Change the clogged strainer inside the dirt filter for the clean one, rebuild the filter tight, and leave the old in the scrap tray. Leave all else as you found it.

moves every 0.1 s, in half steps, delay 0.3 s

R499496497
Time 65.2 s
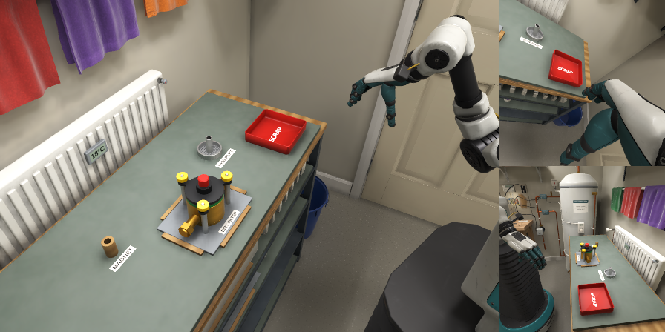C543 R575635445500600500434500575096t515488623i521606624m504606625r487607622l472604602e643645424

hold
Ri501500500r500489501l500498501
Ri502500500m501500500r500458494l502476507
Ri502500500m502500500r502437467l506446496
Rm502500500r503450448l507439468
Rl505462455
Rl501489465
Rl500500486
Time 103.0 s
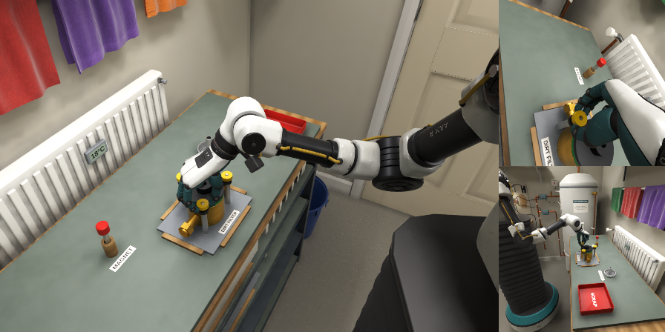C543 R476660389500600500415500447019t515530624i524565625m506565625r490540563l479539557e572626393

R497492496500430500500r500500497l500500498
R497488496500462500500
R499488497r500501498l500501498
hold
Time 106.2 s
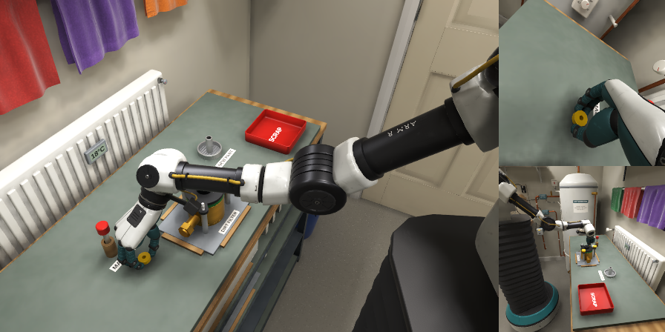C543 R444684370500600500432500427020t515530624i523564625m506565625r490543556l478542551e531617365

hold
Rt500510497i500496499m500493497
R501496498500498500500t500503499i500499499m500498499
R501490498t500499500i500501500m500501500
R503480499t500497500i500503500m500503500
R504464497t500495500i500505500m500505500
R505452498500504500500t500492500i500507500m500507500r500498504l500499504
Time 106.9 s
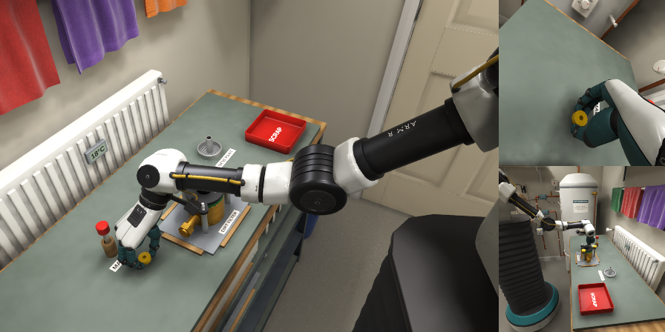C543 R444684370500600500432500426021t515529624i524565625m506566625r490543556l478542551e531617365

R511436509500518500500t500494500i500504500m500504500r500499504l500499503
R522424519500536500500t500497500r500498507l501498506
R535422531500556500500r500500504l500500503
R545422539500570500500r500500504l500500503
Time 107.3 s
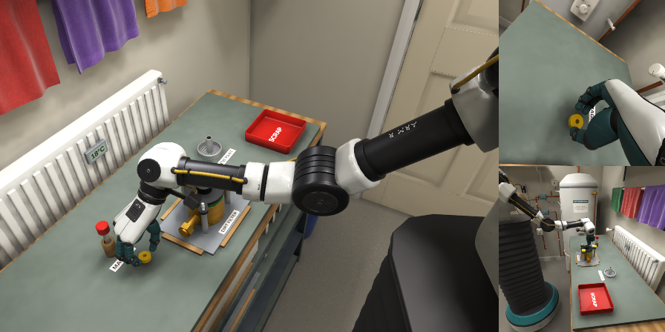C543 R444676370500600500429500429036t515522624i524572625m506573625r490542559l478541553e535620366

R551426544500582500500i500500501r500500502l500500502
R556430552500594500500r500500502
R563440555500604500500
R566454559500608500500r500499501l501500501
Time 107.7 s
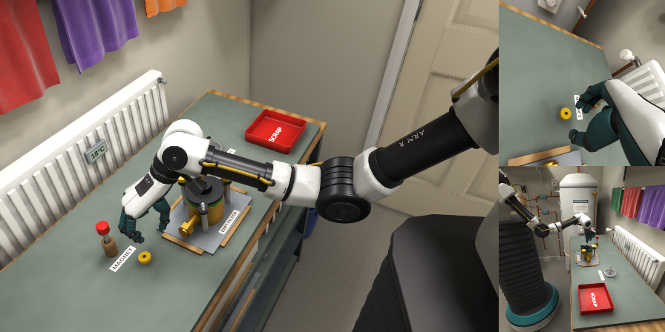C543 R452661378500600500406500467036t515521624i524572625m506572625r490541564l478540558e549629369

R565466561500610500500r500499501
R565480561501610498500
R565490561501610498500r500500501l500499501
R566500562501610498500
